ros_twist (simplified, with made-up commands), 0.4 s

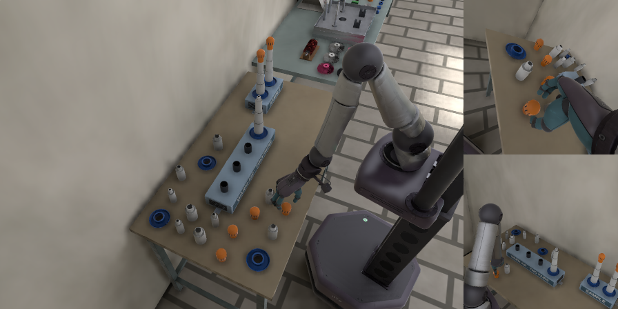R 313 296 823, -1 0 -100, 52 85 0, 51, tips 15 14 124, 24 80 125, 6 79 125, -10 41 66, -21 39 60. Base. Camera 15 886 1884, 44 -47 -77, -77 -64 -6

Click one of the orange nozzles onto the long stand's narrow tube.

twist: {linear: {x: 0.000, y: 0.001, z: -0.047}, angular: {x: 0.00, y: 0.00, z: 0.00}}
gripper: {position: 0.038}
thumb: {thumb_x: 0.000, thumb_y: 0.013, thumb_z: 0.000}
index: {index_x: 0.000, index_y: -0.017, index_z: 0.000}
middle: {middle_x: 0.000, middle_y: -0.018, middle_z: 0.000}
ring: {ring_x: 0.000, ring_y: 0.000, ring_z: 0.000}
little: {little_x: 0.000, little_y: 0.000, little_z: 0.000}
cmd_vel: {linear: {x: 0.000, y: 0.000}, angular: {z: 0.000}}
